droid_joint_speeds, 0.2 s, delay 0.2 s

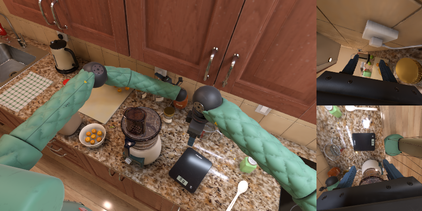R joints 104 61 -83 130 -73 100 -18, 564 -250 432, 0 0 -100, -100 1 0, 78. L joints 93 6 -124 66 41 -111 40, 995 110 202, 42 90 -14, 0 -16 -99, 60. Torso joints 833. Camera 150 -266 1092, 57 24 -79, 43 -90 3

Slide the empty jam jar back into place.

[-0.01, 0.01, 0.00, -0.01, 0.00, 0.00, -0.01, 0.29, 0.01, 0.11, 0.16, 0.13, 0.07, 0.08, 0.09, 0.46, 0.000]
